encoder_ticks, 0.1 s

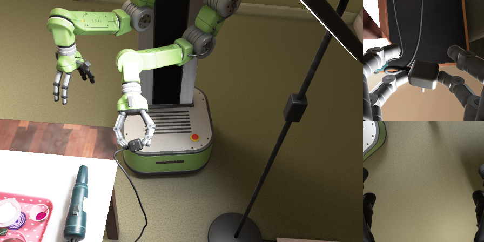R joints 55 -47 51 109 137 140 110, 256 -371 723, 19 4 -98, 81 -58 13, 126, tips 18 -74 147, 18 74 147, -18 74 147, -18 -74 147. L joints -55 20 -1 89 -24 -88 -14, 553 -162 787, 86 4 -50, 2 99 11, 56, tips 18 36 147, 18 -36 147, -18 -25 146, -18 25 146. Torso joints 575. Camera 1229 -159 1712, -63 12 -77, 10 99 7
2672,1518,2631,3288,3607,3636,3305,126,18,-74,147,18,74,147,-18,74,147,-18,-74,147,1418,2279,2034,3055,1771,1052,1887,56,18,36,147,18,-36,147,-18,-25,146,-18,25,146,575

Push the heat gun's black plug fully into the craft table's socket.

2672,1518,2630,3288,3607,3636,3305,126,18,-74,147,18,74,147,-18,74,147,-18,-74,147,1436,2247,2018,3053,1672,1177,1740,56,18,36,147,18,-36,147,-18,-7,140,-18,7,141,576
